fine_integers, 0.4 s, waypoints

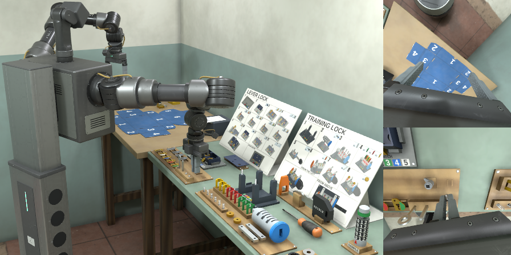R 334 -412 844, 0 0 -100, -22 -98 0, 7. L 561 292 1089, 0 0 -100, 0 100 0, 110. Base. Camera -1047 -1542 1609, 73 61 -31, 64 -77 0
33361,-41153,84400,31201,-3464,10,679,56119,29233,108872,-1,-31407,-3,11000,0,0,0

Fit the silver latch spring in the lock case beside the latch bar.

41045,-38997,86762,31065,-4879,16,423,56127,29266,108857,-2,-31409,1,11000,0,0,-1
